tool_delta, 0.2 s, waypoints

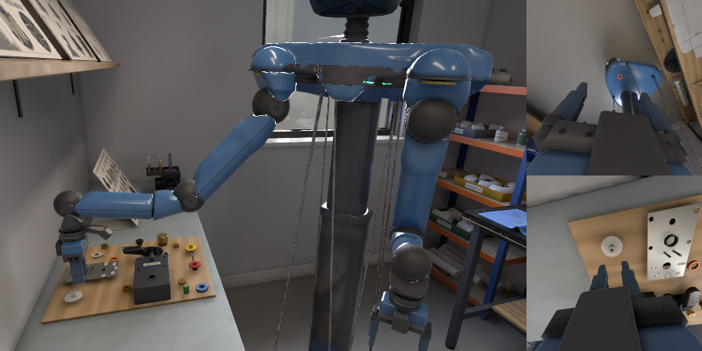R -510 594 863, 0 100 0, -30 0 95, 27. L 329 601 635, 0 100 0, -89 0 45, 94. Base. Camera 1541, 1 30 95, 100 -4 0

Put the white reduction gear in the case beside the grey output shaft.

R523501517500501500500 L499500500 B500500500
